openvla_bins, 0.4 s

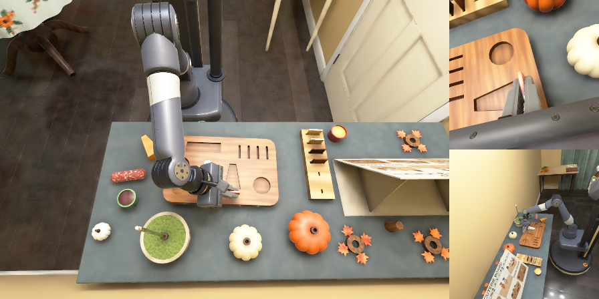R 25 128 671, 65 34 68, -3 91 -42, 5. Base. Camera 734, 2 -41 -91

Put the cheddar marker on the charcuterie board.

128 128 128 128 128 128 42 128 128 128
